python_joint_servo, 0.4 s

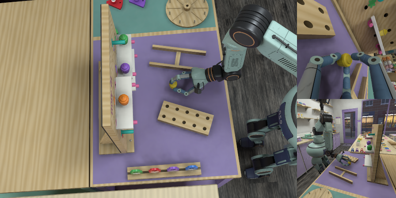R joints 34 59 121 -34 -72 60, 504 -213 49, 91 0 -41, 20 -87 46, 31, tips 0 -24 146, 19 11 145, -21 12 146. Torso joints 302. Base. Camera 573 342 1368, 3 -35 -94, -100 6 -6
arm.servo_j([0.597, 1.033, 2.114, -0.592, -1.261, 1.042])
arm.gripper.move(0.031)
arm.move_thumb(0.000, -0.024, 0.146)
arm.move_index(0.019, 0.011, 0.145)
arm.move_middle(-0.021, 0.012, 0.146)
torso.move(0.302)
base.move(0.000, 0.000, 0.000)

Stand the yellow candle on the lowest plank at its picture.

arm.servo_j([0.575, 0.861, 2.039, -0.632, -1.057, 1.194])
arm.gripper.move(0.016)
arm.move_thumb(0.000, -0.018, 0.144)
arm.move_index(0.015, 0.009, 0.144)
arm.move_middle(-0.013, 0.004, 0.142)
